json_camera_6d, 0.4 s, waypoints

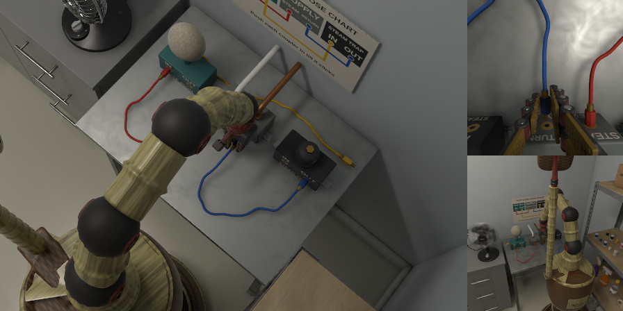R 5 -33 1893, -6 30 95, -77 -62 14, 17. Camera 2681, 5 -29 -96
{"arm": {"position": [0.005, -0.033, 1.893], "rotation": [-0.630, 0.730, -0.266, -0.775, -0.615, 0.145], "gripper": 0.017}}

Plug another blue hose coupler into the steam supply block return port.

{"arm": {"position": [0.008, -0.034, 1.899], "rotation": [-0.626, 0.734, -0.262, -0.778, -0.612, 0.145], "gripper": 0.000}}
